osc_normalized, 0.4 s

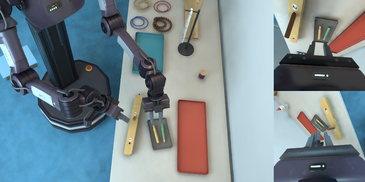R 612 -71 210, 45 40 -80, -84 -12 -53, 32. L 681 65 104, 41 -22 -88, 47 88 0, 28. Camera 949 -371 1334, -31 34 -89, 66 75 5

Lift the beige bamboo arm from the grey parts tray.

[-0.004, -0.001, -0.147, 0.000, 0.000, 0.000, 0.42, -0.002, -0.006, -0.141, 0.000, 0.000, 0.000, 0.49]
